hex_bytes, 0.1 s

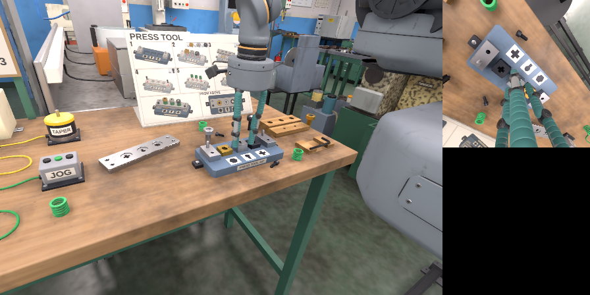R 70 280 539, -1 100 0, 45 0 -89, 38. Camera 335, 3 50 87, 100 -7 0

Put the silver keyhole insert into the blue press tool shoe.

7FD7FA816800800800C8B
